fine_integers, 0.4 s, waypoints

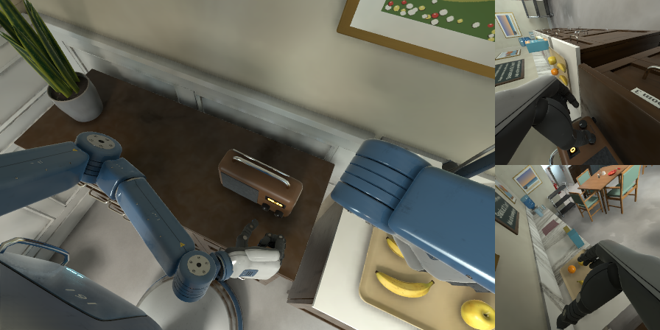R 532 -511 1382, 75 -42 -52, -63 -70 -34, 136, tips 21 -16 175, 30 148 177, 6 149 178, -18 150 173, -40 147 146. L 446 -211 1023, 86 5 -51, 6 98 20, 42, tips 21 -22 177, 22 -110 178, 9 -62 105, -14 -57 94, -31 -55 85. Camera 258 -222 1795, 42 18 -89, 42 -91 1
53173,-51126,138240,24199,-11869,15123,13630,2124,-1551,17527,2993,14844,17698,562,14915,17795,-1780,14969,17270,-3986,14702,14587,44633,-21063,102276,1886,20989,1791,4249,2145,-2229,17711,2153,-11025,17841,900,-6192,10539,-1390,-5699,9390,-3056,-5540,8475

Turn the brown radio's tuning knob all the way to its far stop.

53161,-51084,138232,24206,-11852,15141,13630,2120,-1548,17527,2995,14843,17699,561,14914,17796,-1781,14968,17270,-3988,14701,14588,44312,-21530,101584,2506,20701,2129,4230,2142,-2270,17649,2155,-11044,17843,899,-6191,10475,-1393,-5702,9398,-3032,-5548,8475
